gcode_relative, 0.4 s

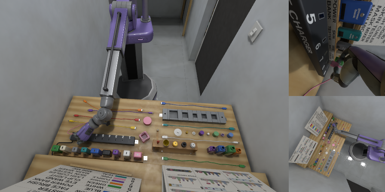R 826 -327 61, -22 -83 -51, 97 -25 0, 0, tips 18 34 104, 19 61 105, 7 32 70, -8 28 64, -17 31 56. Base. Camera 1130 62 891, -55 4 -83, 9 100 -2

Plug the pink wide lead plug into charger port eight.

G91 G1 X-0.6 Y0.8 Z-4.8 A-1.0 B-0.2 C0.5 S0.4
